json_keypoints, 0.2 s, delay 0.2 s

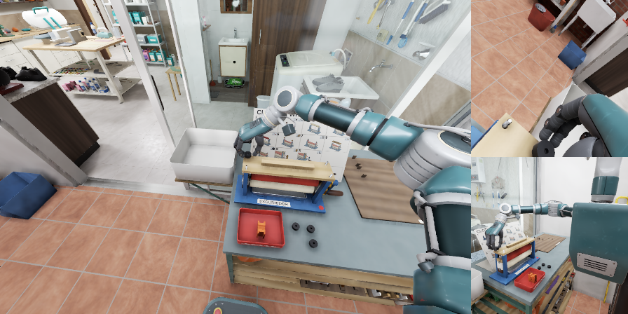R 561 22 202, 0 1 -100, -14 99 1, 28, tips 15 25 125, 24 68 125, 6 69 125, -10 40 66, -21 39 60. Base. Camera 134 8 623, 69 10 -72, 14 -99 0
{"arm": {"points": [560.7, 20.9, 322.2, 564.6, -1.5, 201.9, 557.6, 46.4, 202.5], "thumb": [15.2, 25.2, 124.6], "index": [23.8, 68.3, 125.1], "middle": [6.1, 69.0, 125.5], "ring": [-10.0, 40.2, 65.9], "little": [-21.0, 39.3, 59.6]}, "base": [0.0, 0.0, 0.000]}

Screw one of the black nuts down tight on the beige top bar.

{"arm": {"points": [560.1, 21.2, 320.2, 581.2, 10.4, 200.2, 540.3, 35.7, 200.3], "thumb": [15.4, 25.2, 124.6], "index": [23.7, 67.7, 125.0], "middle": [6.0, 68.4, 125.4], "ring": [-10.1, 40.1, 65.9], "little": [-20.7, 39.3, 59.5]}, "base": [0.1, 0.0, 0.000]}
